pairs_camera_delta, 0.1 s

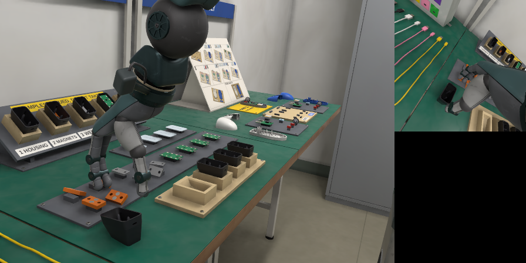R -111 75 534, 6 99 13, -79 -3 62, 71, tips 15 4 125, 24 90 125, 6 90 125. Base. Camera 310, 8 -96 -28

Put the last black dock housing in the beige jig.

position x=-1 y=+18 z=+4 grip=-1 thumb thumb_x=+0 thumb_y=+1 thumb_z=+0 index index_x=+0 index_y=+0 index_z=+0 middle middle_x=+0 middle_y=+1 middle_z=+0 | base forward=+0 left=+0 turn_left=+0.0
